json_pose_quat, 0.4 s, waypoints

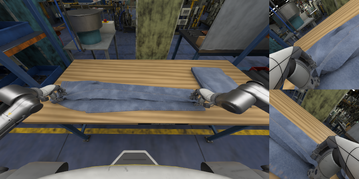R 462 -390 30, 11 0 -99, 99 0 11, 25, tips 15 30 134, 25 71 136, 7 72 135, -11 72 131. L 494 490 29, 11 0 -99, -99 -1 -11, 15, tips 17 -37 132, 24 -68 134, 7 -69 134, -11 -67 132. Base. Head 0 49. Camera 131 0 525, 66 0 -75, 0 -100 0
{"right": {"position": [0.462, -0.390, 0.030], "rotation": [0.042, 0.706, 0.706, 0.040], "gripper": 0.025, "thumb": [0.015, 0.030, 0.134], "index": [0.025, 0.071, 0.136], "middle": [0.007, 0.072, 0.135], "ring": [-0.011, 0.072, 0.131]}, "left": {"position": [0.494, 0.490, 0.029], "rotation": [0.038, -0.708, 0.704, -0.040], "gripper": 0.015, "thumb": [0.017, -0.037, 0.132], "index": [0.024, -0.068, 0.134], "middle": [0.007, -0.069, 0.134], "ring": [-0.011, -0.067, 0.132]}, "base": [0.000, 0.000, 0.000], "head": [-0.001, 0.849]}

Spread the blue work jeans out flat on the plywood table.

{"right": {"position": [0.427, -0.390, 0.030], "rotation": [0.015, 0.707, 0.707, 0.017], "thumb": [0.015, 0.029, 0.135], "index": [0.024, 0.072, 0.135]}, "left": {"position": [0.460, 0.490, 0.029], "rotation": [0.016, -0.709, 0.705, -0.017], "gripper": 0.014, "thumb": [0.016, -0.036, 0.133], "middle": [0.007, -0.068, 0.134], "ring": [-0.011, -0.064, 0.132]}, "head": [-0.002, 0.849]}
